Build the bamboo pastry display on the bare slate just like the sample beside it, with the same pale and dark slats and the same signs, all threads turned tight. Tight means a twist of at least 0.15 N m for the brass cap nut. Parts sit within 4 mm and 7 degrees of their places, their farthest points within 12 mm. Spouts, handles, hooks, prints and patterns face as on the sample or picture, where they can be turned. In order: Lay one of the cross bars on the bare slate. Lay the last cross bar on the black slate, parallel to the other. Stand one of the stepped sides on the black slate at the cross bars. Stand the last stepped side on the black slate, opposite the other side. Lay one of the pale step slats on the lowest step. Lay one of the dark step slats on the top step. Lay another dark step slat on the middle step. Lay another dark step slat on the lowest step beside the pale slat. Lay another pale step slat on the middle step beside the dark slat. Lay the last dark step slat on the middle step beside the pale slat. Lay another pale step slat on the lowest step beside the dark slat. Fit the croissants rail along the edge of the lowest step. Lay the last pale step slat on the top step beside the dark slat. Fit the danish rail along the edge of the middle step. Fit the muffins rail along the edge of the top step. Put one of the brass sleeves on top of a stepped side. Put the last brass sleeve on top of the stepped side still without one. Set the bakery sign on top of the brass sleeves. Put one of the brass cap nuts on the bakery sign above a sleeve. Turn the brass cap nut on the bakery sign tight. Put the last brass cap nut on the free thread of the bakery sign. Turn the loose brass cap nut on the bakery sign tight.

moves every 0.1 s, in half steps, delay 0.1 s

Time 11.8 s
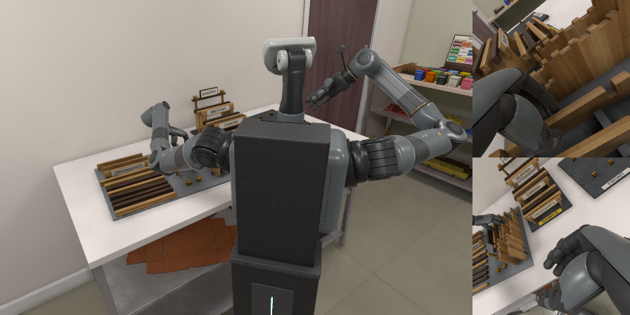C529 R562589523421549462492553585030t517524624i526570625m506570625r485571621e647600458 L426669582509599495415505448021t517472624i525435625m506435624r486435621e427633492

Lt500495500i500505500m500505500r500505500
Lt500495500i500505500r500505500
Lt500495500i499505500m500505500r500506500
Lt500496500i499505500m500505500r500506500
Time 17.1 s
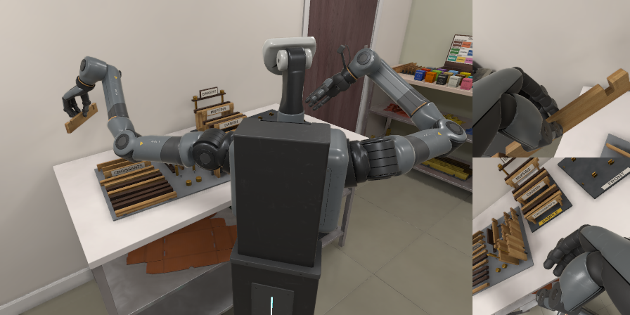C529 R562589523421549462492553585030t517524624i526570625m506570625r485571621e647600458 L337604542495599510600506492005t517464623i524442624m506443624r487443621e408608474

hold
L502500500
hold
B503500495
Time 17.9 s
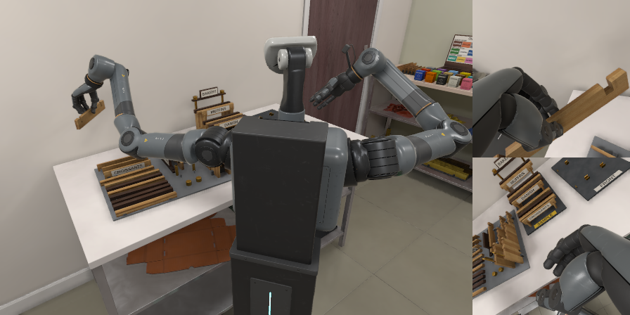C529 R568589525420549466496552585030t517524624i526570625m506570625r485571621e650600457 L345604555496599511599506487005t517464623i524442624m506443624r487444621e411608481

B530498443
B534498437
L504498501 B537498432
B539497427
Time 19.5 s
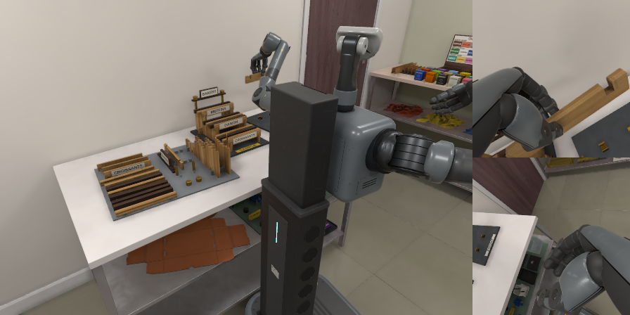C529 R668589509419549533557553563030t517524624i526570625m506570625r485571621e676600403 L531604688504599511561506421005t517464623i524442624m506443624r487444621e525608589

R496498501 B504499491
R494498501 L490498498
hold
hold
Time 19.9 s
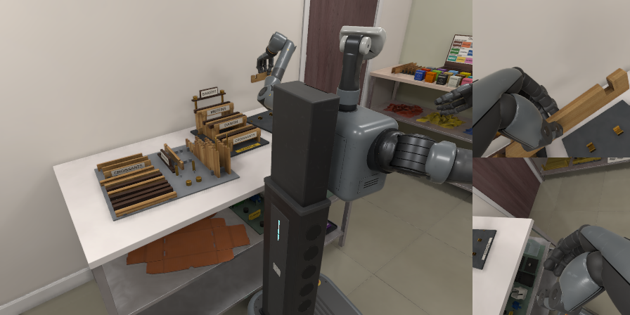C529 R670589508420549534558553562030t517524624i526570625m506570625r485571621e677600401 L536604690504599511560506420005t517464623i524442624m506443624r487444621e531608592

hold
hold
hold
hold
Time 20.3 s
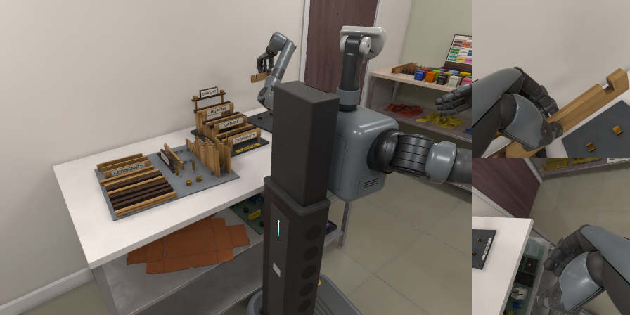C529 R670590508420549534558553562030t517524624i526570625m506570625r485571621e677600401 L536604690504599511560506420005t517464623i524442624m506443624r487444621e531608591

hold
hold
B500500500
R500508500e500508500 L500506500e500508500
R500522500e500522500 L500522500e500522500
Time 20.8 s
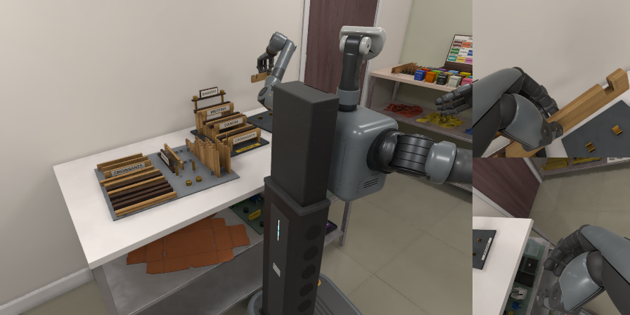C529 R670590508420549535559553562030t517524624i526570625m506570625r485571621e677600400 L537604690504599511560506420005t517464623i524442624m506443624r487444621e531608592

R500538500e500538500 L500538500e500538500
R500548500e498546498 L500548500e500548500
R500554500e498550498 L500554500e498554498
R500552498e498550498 L500552498e498552498
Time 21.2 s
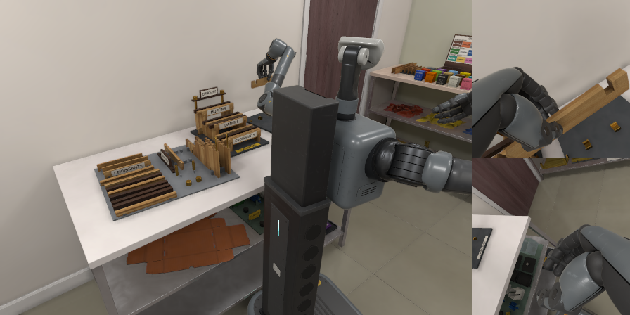C529 R670599508420549535559553562030t517524624i526570625m506570625r485571621e677607400 L537613690504599511560506420005t517464623i524442624m506443624r487444621e531616591

R500544498e500544500 L500542498e500542500
R500530500e502534502 L500530500e502532502
R500514500e503520505 Le502518500
hold
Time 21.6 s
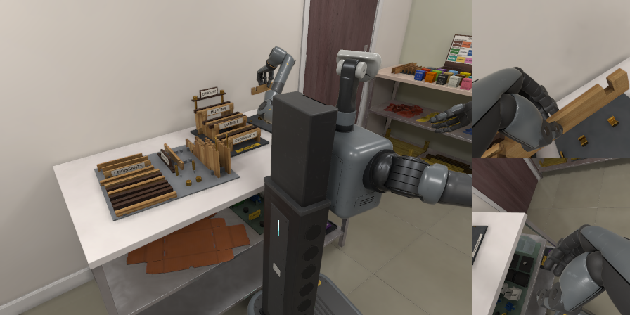C529 R670607508420549535559553562030t517524624i526570625m506570625r485571621e677617400 L537621690504599511560506420005t517464623i524442624m506443624r487444621e531625591

hold
L498500498
hold
L500504500
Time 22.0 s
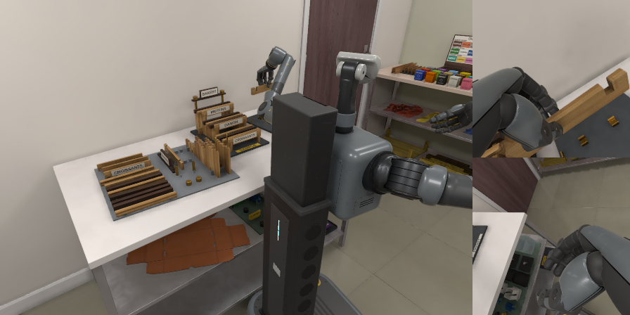C529 R670607508420549535559553562030t517524624i526570625m506570625r485571621e677617400 L536621690504599511560506420005t517464623i524442624m506443624r487444621e531626592

L501518506
L501538516
L500568529
L502594539
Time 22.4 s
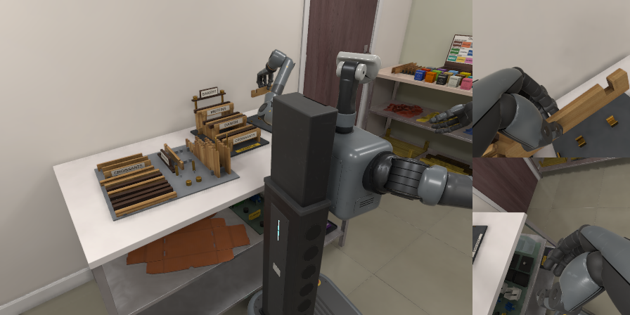C529 R670607507420549535559553562030t517524624i526570625m506570625r485571621e677618400 L537627692504599511560506420005t517464623i524442624m506443624r487444621e532627591

L501606543
L502606541500502500500
L501594535
L500580529
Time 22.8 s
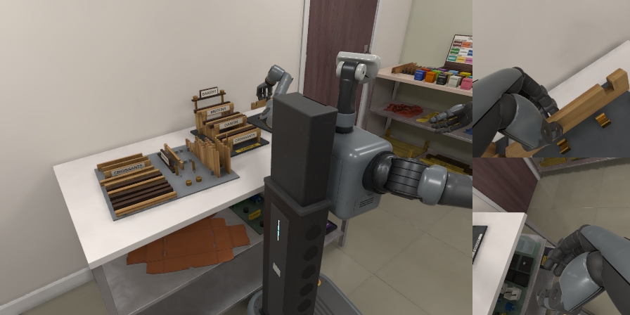C529 R670607508420549535559553562030t517524624i526570625m506570625r485571621e677618400 L537649701504599510559505419005t517464623i524442624m506443624r487444621e535633591

L502560519
L502542511
L499520504
hold
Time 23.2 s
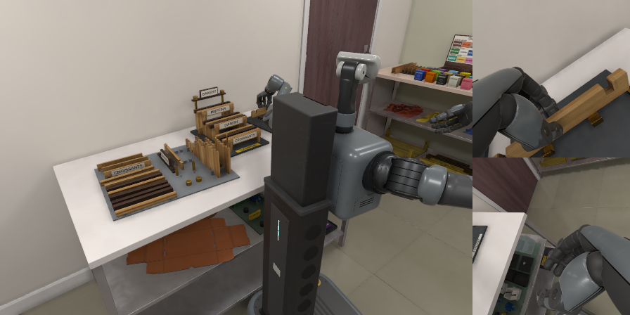C529 R670607508420549535559553562030t517524624i526570625m506570625r485571621e677618400 L537661704504599510559506419005t517464623i524442624m506443624r487444621e538636592

L500500498
hold
L500500500
L500502500498500500500
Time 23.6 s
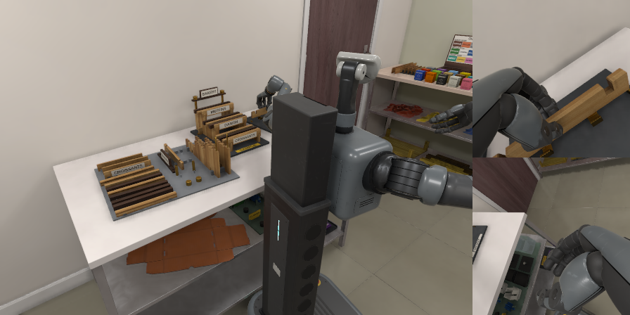C529 R670607508420549535559553562030t517524624i526570625m506570625r485571621e677618400 L537661704504599510559506419005t517464623i524442624m506443624r487444621e538637591

L502506500
L502510502496500497500
L502512502
L500510500
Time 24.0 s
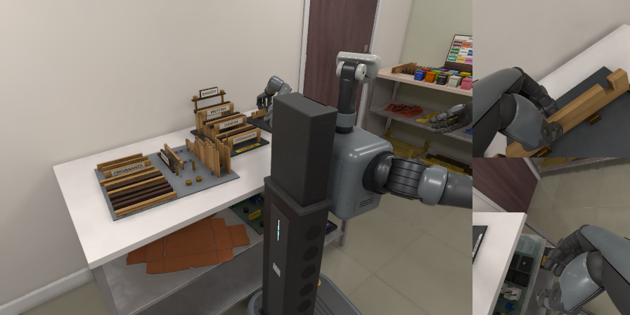C529 R670607508420549535559553562030t517524624i526570625m506570625r485571621e677618400 L537663705505600508559503419005t517464623i524442624m506443624r487444621e539636592

L500510500t503465482m500510495
L500510500
L500512500
L500512500
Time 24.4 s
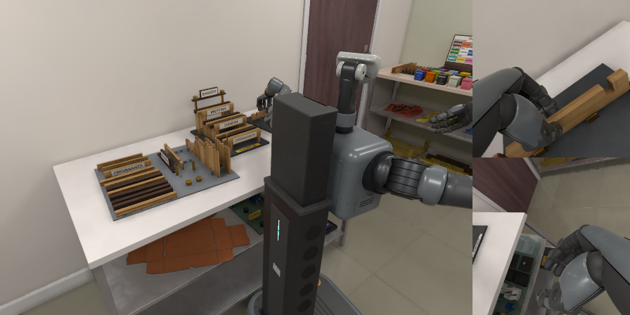C529 R670607508420549535559553562030t517524624i526570625m506570625r485571621e677618400 L537665705505600508559503419005t516464623i524442624m506443624r487443621e540637592

L500510500
L500510498
L500510498
Le494500499
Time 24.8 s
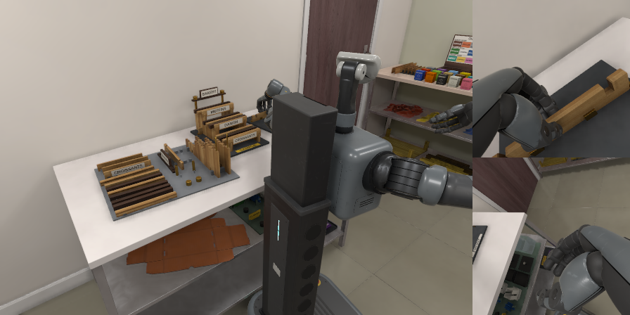C529 R670607508420549535559553562030t517524624i526570625m506570625r485571621e677618400 L538668705505600508559504419005t516464623i524442624m506443624r487444621e540638592

hold
hold
L500500500
hold
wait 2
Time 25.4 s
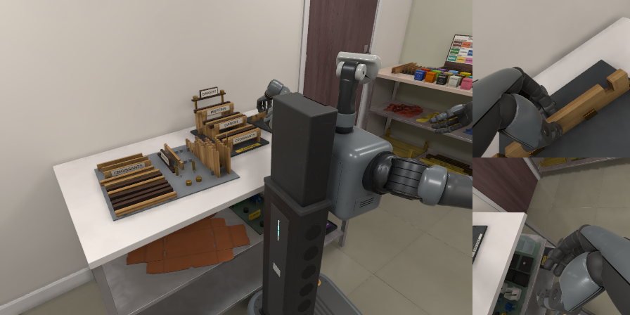C529 R670607508420549535559553562030t517524624i526570625m506570625r485571621e677618400 L538668705505600508559504419005t516464623i524442624m506443624r487443621e539637592

hold
Lt502479492i499512495m500505497r500503499
Lt500498500i500501500m500501500r500501500
Lt500501500i500499500m500499500r500499500
Lt500501500i500499500m500499500r500498500
L500502500t500501499i500498499m500498499r500497500
Lt500502500i500498500m500497500r500497500
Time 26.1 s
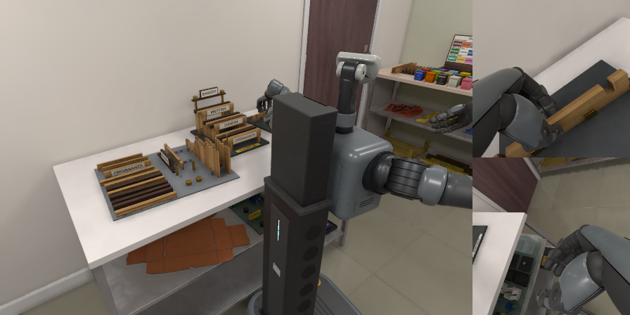C529 R670607508420549535559553562030t517524624i526570625m506570625r485571621e677618400 L538668705505600508559504419010t517467624i525440625m506441624r486442621e539637592

Lt500506500i501494500m500493500r499493500
Lm500495500
Lt500503500i500497500m500497500
hold
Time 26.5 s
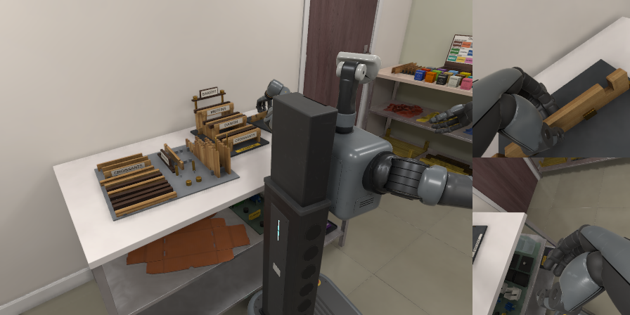C529 R670607508420549535559553562030t517524624i526570625m506570625r485571621e677618400 L538668705505600508559503419020t517471623i525435625m506435624r486436621e539637592

L500492500m500500501
L500476500
L507456495500508500500
L521440486498520500500
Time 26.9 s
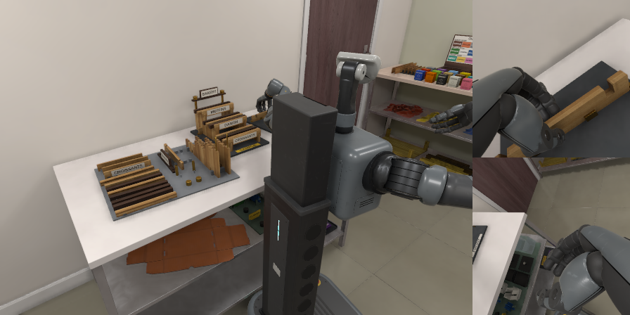C529 R670607508420549535559553562030t517524624i526570625m506570625r485571621e677618400 L538666705505600508559504419021t517472623i525435625m506435625r486434621e539637592

L542432476496538499500
L567430463496558499500
L585436454494572499500
L592444451492578498500
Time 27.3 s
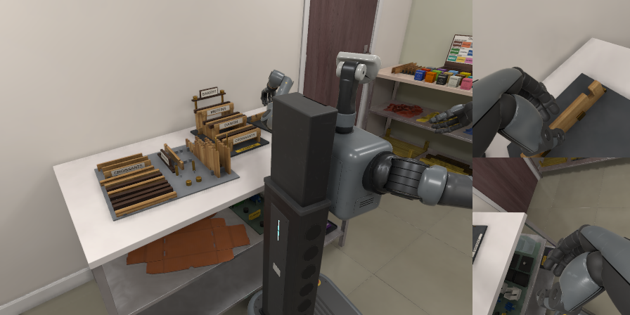C529 R670607508420549534559553562030t517524624i526570625m506570625r485571621e677618400 L546652700507600505535502406021t517472623i525435625m506435625r486434621e535636591

L592450451492580498500
L594454452494582501500
L594456452494580501500
L596456450493580503500
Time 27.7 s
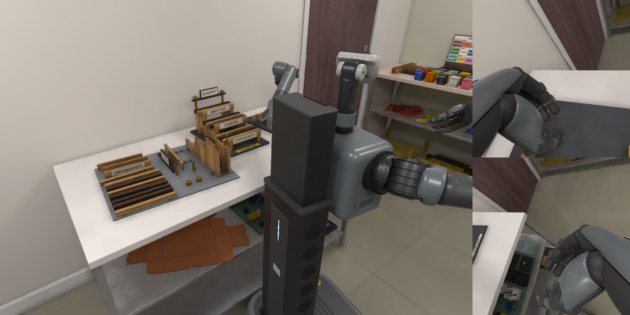C529 R670607508420549534559553562030t517524624i526570625m506570625r485571621e677618400 L566641689507600495477497403021t517472623i525435625m506435625r486434621e535634591

L592458451493576503500
L585462456493570503500
L569468463496560501500
L550476474498544502500
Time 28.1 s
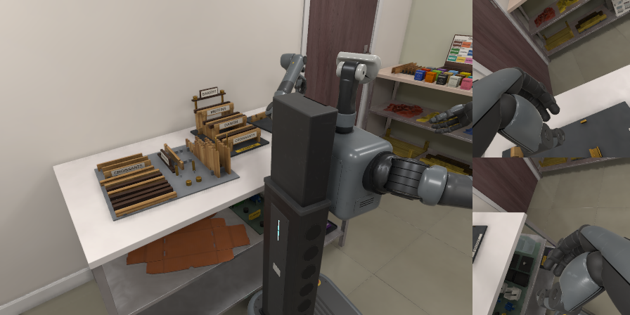C529 R670607508420549535559553562030t517524624i526570625m506570625r485571621e677618400 L585633679500599489429492430021t517472623i525435625m506435625r486434621e542626595

L530486484498526500500
L511494494498510500500
hold
hold
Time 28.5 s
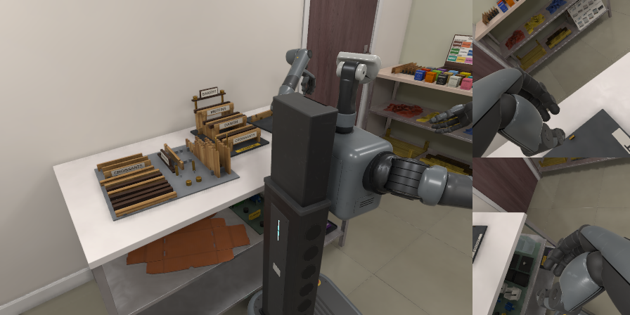C529 R670607508420549535559553562030t517524624i526570625m506570625r485571621e677618400 L593629675496599488416491447021t517472623i525435625m506435625r486434621e547621596

hold
B496500503
B485500511
B472499521
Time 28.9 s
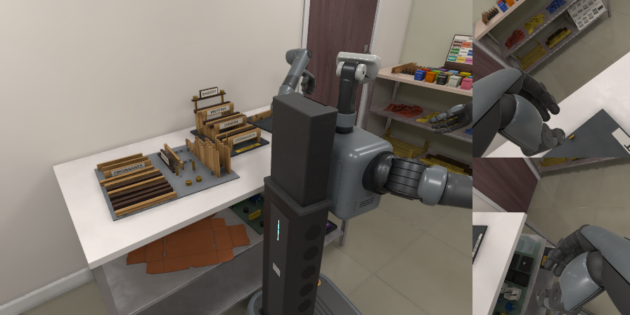C529 R670607508420549534558553562030t517524624i526570625m506570625r485571621e676618400 L592629675496599488416490447021t517472623i525435625m506435625r486434621e546621596

L488494498 B466499527
R488494498 B471499522
L500500498 B485500510
hold
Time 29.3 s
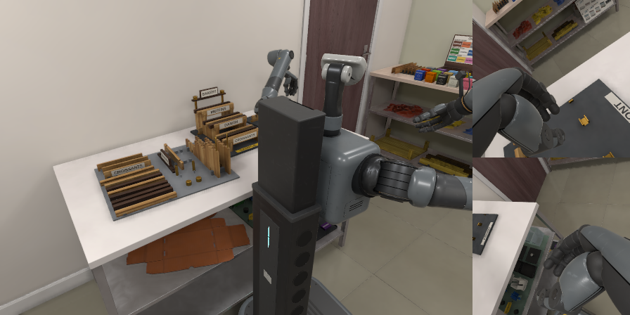C529 R654606509418549529554552566030t517524624i526570625m506570625r485570621e670618403 L564628670498599488420491441021t517472623i525435625m506435625r486434621e526621589

R518508504 B500500497
B499500500
B496500503
B495500506
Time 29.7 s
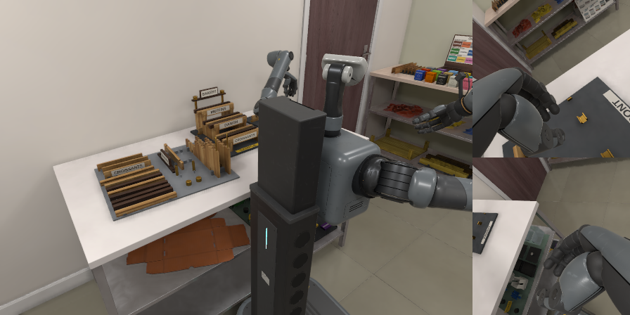C529 R656608509417548529554553566030t517524624i526570625m506570625r485570621e669618402 L566630670497599488420490441021t517472623i525435625m506435625r486434621e525621588

B494500506
B494500506
B493500506
B492500507
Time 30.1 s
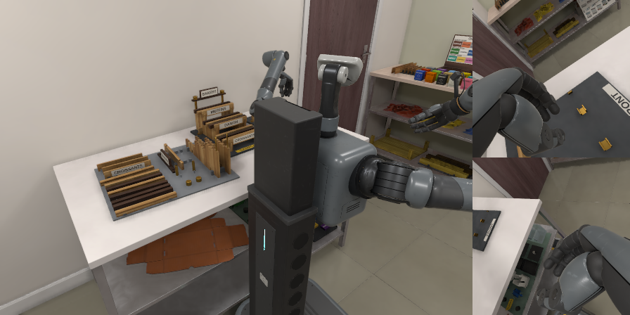C529 R652607509417549528553553566030t517524624i526570625m506570625r485570621e667618402 L560629669497599488420490440021t517472623i525435625m506435625r486434621e521621587

B491500507
B491500507
B491500507
B490500507
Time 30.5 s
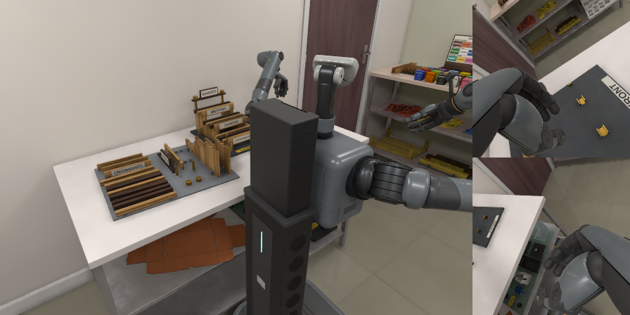C529 R647607509417549526552553568030t517524624i526570625m506570625r485570621e665618403 L552629667498599488422491438021t517472623i525435625m506435625r486434621e516621584

B489500508
B489500508
B489500509
B489500508
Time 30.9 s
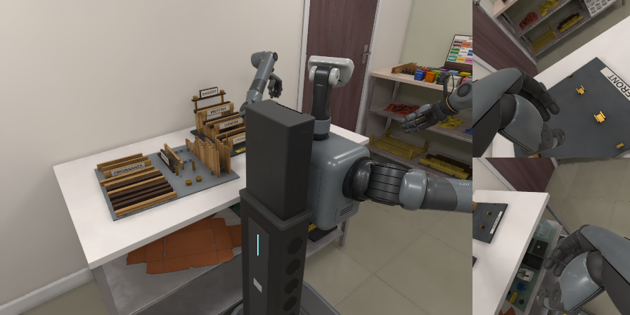C529 R642607509416549524550553569030t517524624i526570625m506570625r485570621e663618403 L544629664498599488423491437021t517472623i525435625m506435625r486434621e509621581

B489500508
B490500508
B490500508
B490500507
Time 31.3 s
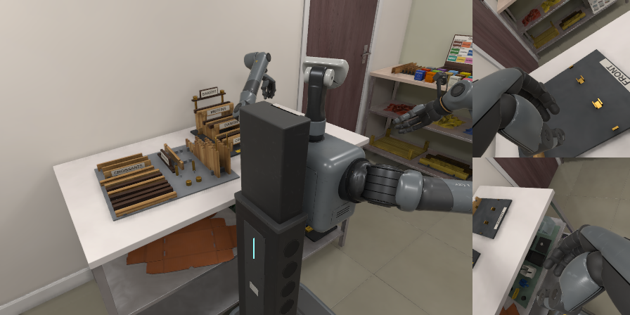C529 R637607508415549522548553570030t517524624i526570625m506570625r485570621e660618404 L535629662498599488425491435021t517472623i525435625m506435625r486434621e502621577

B491500507
B492500507
B492500506
B492500505
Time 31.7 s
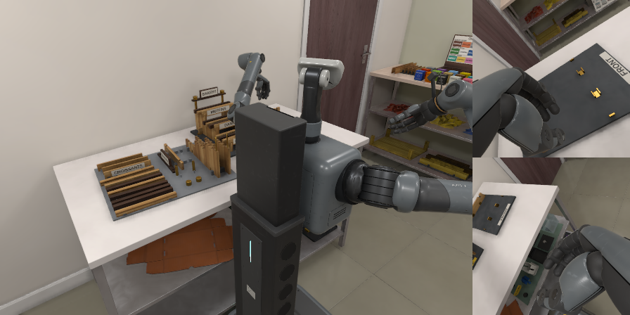C529 R633607508415549520547553571030t517524624i526570625m506570625r485570621e658618404 L528629660499599488426491433021t517472623i525435625m506435625r486434621e496621574

B493500505
B494500505
B496500504
B497500502
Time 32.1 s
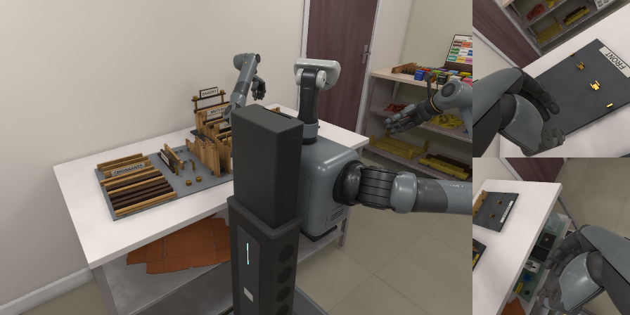C529 R629607508415549519546553572030t517524624i526570625m506570625r485570621e656618404 L521629657499599488427491432021t517472623i525435625m506435625r486434621e492621572

B497500502
hold
hold
hold
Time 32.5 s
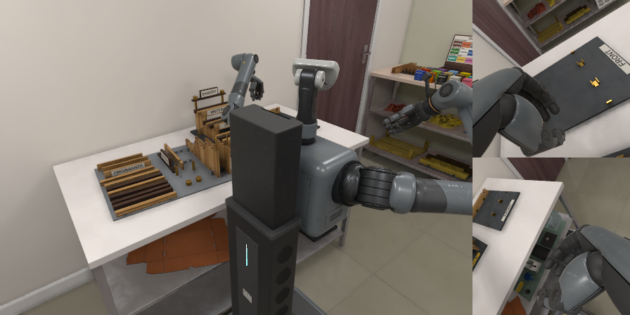C529 R628607508415549518545553572030t517524624i526570625m506570625r485570621e655618404 L519629657499599487428491432021t517472623i525435625m506435625r486434621e490621571

hold
B499500500
B498500501
hold
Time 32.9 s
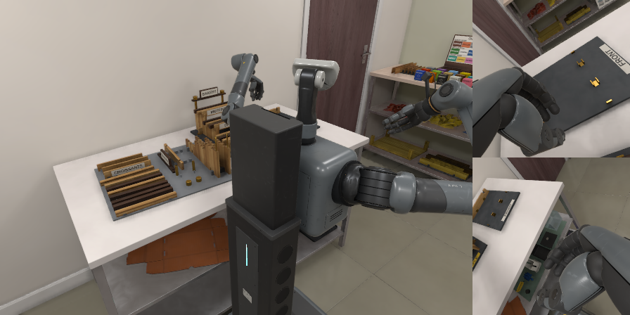C529 R628607508415549518545553572030t517524624i526570625m506570625r485570621e655618404 L519629657499599487428490432021t517472623i525435625m506435625r486434621e490621571

B498500502
B498500502
B497500503
B497500503
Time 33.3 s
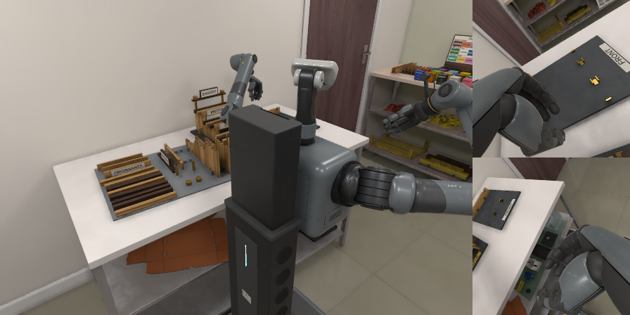C529 R627607508415549518545553572030t517524624i526570625m506570625r485570621e655618404 L518629656499599487428491431021t517472623i525435625m506435625r486434621e489621570

B496500503
B496500503
B496500503
B496500503
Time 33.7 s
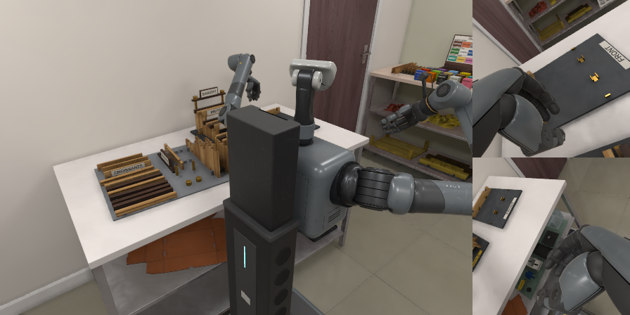C529 R625607507414549517544553573030t517524624i526570625m506570625r485570621e654618404 L515629655499599487428491431021t517472623i525435625m506435625r486434621e486621569

B496500503
B496500504
B495500504
B495500504
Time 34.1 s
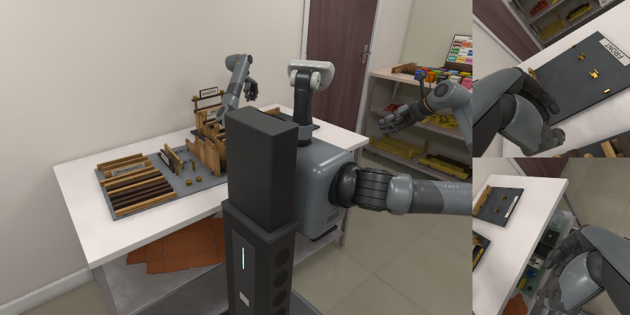C529 R623607507414549516544553573030t517524624i526570625m506570625r485570621e653618404 L511629654499599487429491430021t517472623i525435625m506435625r486434621e484621567

B495500503
B495500504
B494500504
B494500504
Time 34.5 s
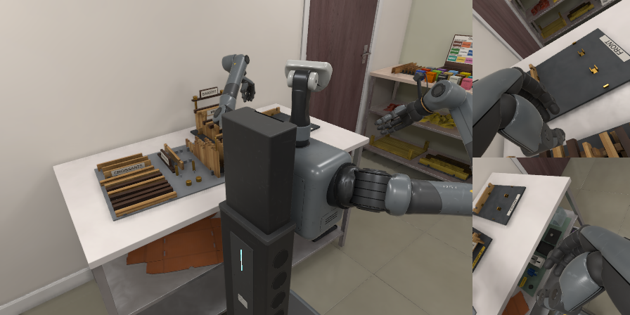C529 R621607507414549515543553573030t517524624i526570625m506570625r485570621e652618404 L507629652499599487430491429021t517472623i525435625m506435625r486434621e481621565

B495500504
B495500505
B494500505
B494500505
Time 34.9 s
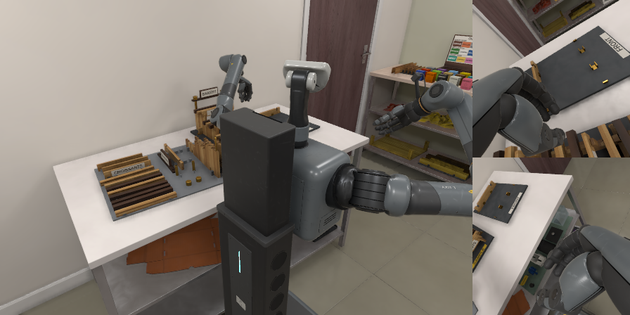C529 R619607507414549514542553574030t517524624i526570625m506570625r485570621e650617404 L504629650499599488431491428021t517472623i525435625m506435625r486434621e478621563

B494500505
L494502501 B500500500
B500500499
R493498503 L495504503
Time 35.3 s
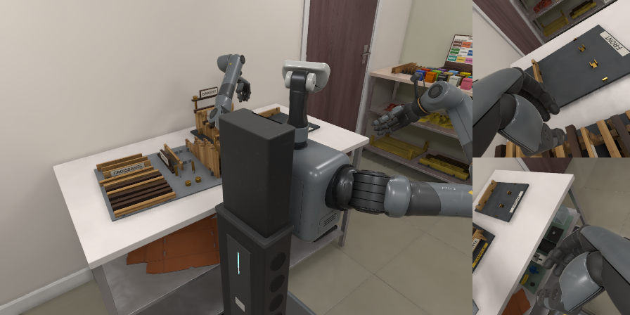C529 R618607506414548514542553574030t517524624i526570625m506570625r485570621e650618404 L502628649499599488431491428021t517472623i525435625m506435625r486434621e476621562

hold
hold
hold
hold
